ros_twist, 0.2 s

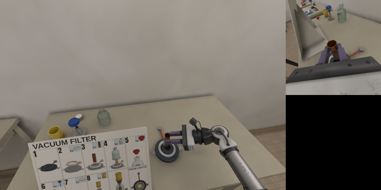R 577 -194 116, 34 86 -38, 93 -37 0, 27. Base. Camera 254 -14 666, 77 -13 -62, -17 -99 0

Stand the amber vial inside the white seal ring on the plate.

twist: {linear: {x: -0.016, y: -0.027, z: -0.052}, angular: {x: 0.02, y: 0.00, z: -0.05}}
gripper: {position: 0.025}
cmd_vel: {linear: {x: 0.000, y: 0.000}, angular: {z: 0.00}}
